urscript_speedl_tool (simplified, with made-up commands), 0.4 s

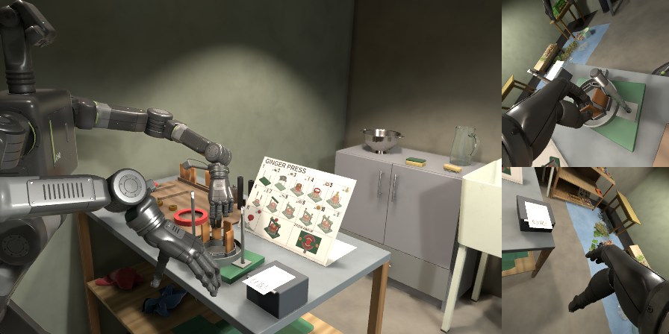R -125 444 703, 0 100 0, 100 0 -4, 96, tips 15 -12 123, 21 106 124, 4 106 125, -13 107 122, -28 104 102. L -105 529 1178, -1 100 -2, -13 2 99, 3, tips 15 -37 124, 24 -55 125, 6 -55 125, -10 -43 56, -22 -42 51. Base. Camera 1434, 0 28 96, 100 -1 0

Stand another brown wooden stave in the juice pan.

right: speedl(in_tool([0.000, 0.000, 0.000, 0.00, 0.00, 0.00]), a=5)
right: rq_move(0)
right: set_thumb([0.000, 0.000, 0.000])
right: set_index([0.000, 0.000, 0.000])
right: set_middle([0.000, 0.000, 0.000])
right: set_ring([0.000, 0.000, 0.000])
right: set_little([0.000, 0.000, 0.000])
left: speedl(in_tool([-0.001, -0.001, -0.011, 0.00, 0.00, 0.00]), a=5)
left: rq_move(239)
left: set_thumb([-0.004, 0.046, 0.016])
left: set_index([0.005, -0.028, 0.009])
left: set_middle([0.002, -0.024, 0.010])
left: set_ring([0.000, 0.000, 0.000])
left: set_little([0.000, 0.000, 0.000])
set_base([0.000, 0.000, 0.000])
